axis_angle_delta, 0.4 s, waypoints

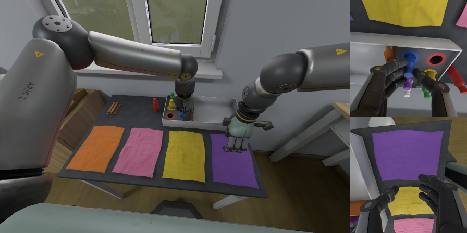R 403 -191 140, 0 0 -100, -100 1 0, 43, tips 0 -31 145, 23 29 147, 0 30 147, -23 29 147. L 598 -2 105, 35 -2 -93, 1 100 -2, 16, tips 0 17 145, 23 -11 146, 0 -16 147, -23 -11 146. Base. Head 5 48. Camera 133 6 571, 66 6 -75, 9 -100 0

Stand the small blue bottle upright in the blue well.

right position: 0.0 0.1 0.0; rotation: -0.97 -0.25 0.05 0.1; gripper: 4.4; thumb: 0.0 0.0 0.0; index: 0.0 0.0 0.0; middle: 0.0 0.0 0.0; ring: 0.0 0.0 0.0
left position: -0.1 0.0 0.0; rotation: -0.99 -0.14 0.01 0.9; gripper: 2.1; thumb: 0.0 0.3 0.0; index: 0.0 -0.3 0.0; middle: 0.0 -0.4 0.0; ring: 0.0 -0.3 0.0
base: 0.0 0.0 0.0
head: -0.3 -0.1
